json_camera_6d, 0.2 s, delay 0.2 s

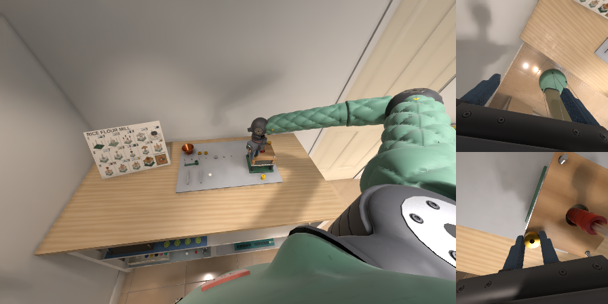R 157 21 898, -1 71 71, 80 -42 43, 27. L -732 21 230, 0 71 71, 90 -31 31, 110. Base. Head -26 45. Camera 812, 0 -71 -71
{"right": {"position": [0.157, 0.021, 0.898], "rotation": [-0.602, -0.569, 0.561, 0.799, -0.423, 0.428], "gripper": 0.027}, "left": {"position": [-0.732, 0.021, 0.230], "rotation": [-0.441, -0.634, 0.636, 0.898, -0.310, 0.314], "gripper": 0.110}, "base": [0.000, 0.000, 0.000], "head": [-0.457, 0.779]}

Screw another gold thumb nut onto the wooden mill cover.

{"right": {"position": [0.157, 0.025, 0.902], "rotation": [-0.587, -0.576, 0.568, 0.810, -0.413, 0.417], "gripper": 0.000}, "left": {"position": [-0.732, 0.021, 0.229], "rotation": [-0.441, -0.634, 0.635, 0.898, -0.310, 0.313], "gripper": 0.110}, "base": [0.000, 0.000, 0.000], "head": [-0.456, 0.779]}
